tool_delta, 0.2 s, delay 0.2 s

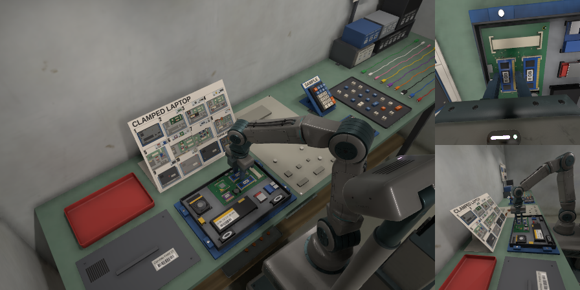R 65 944 732, 1 100 0, 60 0 -80, 29. Base. Camera 986, -1 73 68, 100 2 0

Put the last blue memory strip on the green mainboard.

R500500501500499501515 B500500500
